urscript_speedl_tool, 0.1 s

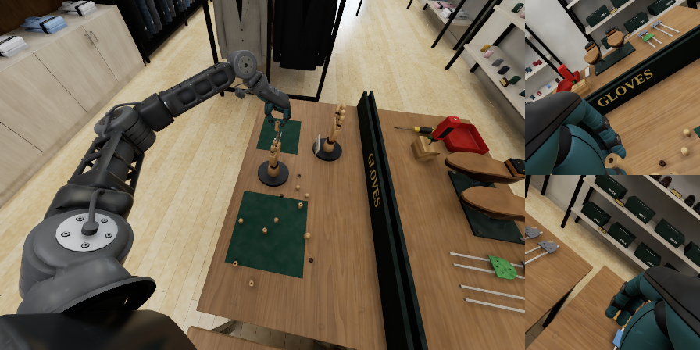R 484 398 -280, 0 100 1, 100 0 -6, 56, tips 15 11 124, 24 82 125, 6 82 125, -10 41 66. L 52 473 541, 4 100 0, -100 4 8, 9, tips 15 -35 124, 24 -58 125, 6 -59 125, -10 -43 56. Base. Head 53 56. Camera 1521, 0 83 56, 100 0 0

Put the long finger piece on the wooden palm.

speedl(in_tool([0.000, 0.000, 0.000, 0.00, 0.00, 0.00]), a=5) # right
rq_move(107) # right
set_thumb([0.000, 0.000, 0.000]) # right
set_index([0.000, 0.000, 0.000]) # right
set_middle([0.000, 0.000, 0.000]) # right
set_ring([0.000, 0.000, 0.000]) # right
speedl(in_tool([-0.009, 0.002, 0.063, 0.01, 0.06, 0.00]), a=5) # left
rq_move(255) # left
set_thumb([0.000, 0.000, 0.000]) # left
set_index([0.000, 0.000, 0.000]) # left
set_middle([0.000, 0.000, 0.000]) # left
set_ring([0.000, 0.000, 0.000]) # left
set_base([0.000, 0.000, 0.00])
set_head([0.00, 0.00])
